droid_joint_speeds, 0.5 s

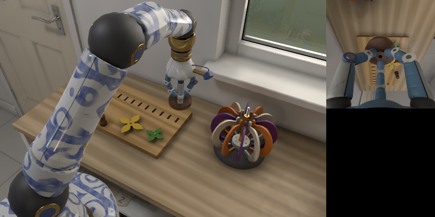R joints 26 34 31 87 -18 64 -141, 567 -42 189, 0 1 -100, -86 51 0, 19, tips 0 -18 146, 15 9 146, -15 9 146. Torso joints 572. Base. Camera -85 -388 816, 62 39 -68, 52 -86 -2

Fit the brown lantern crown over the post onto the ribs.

[0.20, 0.25, -0.17, -0.75, 0.05, 0.45, -0.07, 0.97, 0.000, 0.000, 0.000, 0.000, 0.000, 0.000, 0.000, 0.000, 0.000, 0.000, 0.000, 0.000, 0.000]
